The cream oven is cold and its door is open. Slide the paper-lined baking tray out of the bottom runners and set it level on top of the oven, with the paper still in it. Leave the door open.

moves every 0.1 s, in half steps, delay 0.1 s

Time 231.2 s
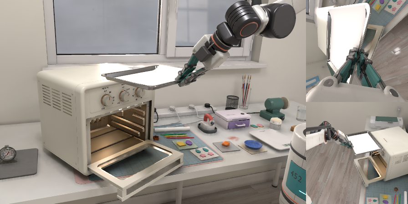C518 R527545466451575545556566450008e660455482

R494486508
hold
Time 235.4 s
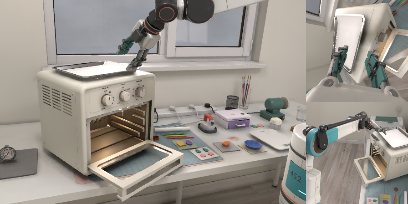C518 R480537509449572547553569452070e630463486

R538460466507500509500
R531468472506500507500
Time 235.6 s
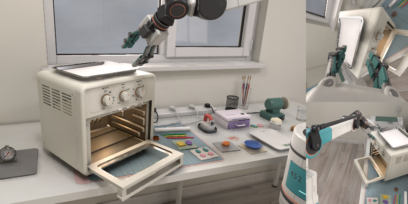C518 R484533505447569548552572453072e637461484

R523476481505500504500
R515484489503500503500
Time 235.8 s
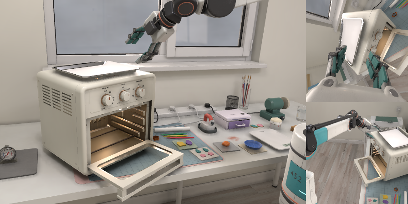C518 R489528500444566551549575456072e641459484

R509490495
R504496500
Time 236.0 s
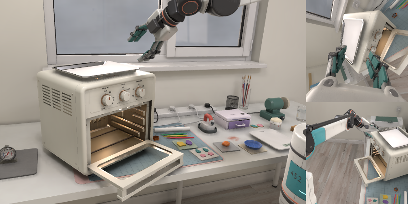C518 R490527499443564551548577457072e643459484

hold
hold
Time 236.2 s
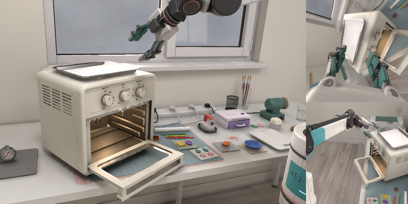C518 R491526499443564552548577457072e643459484

hold
hold
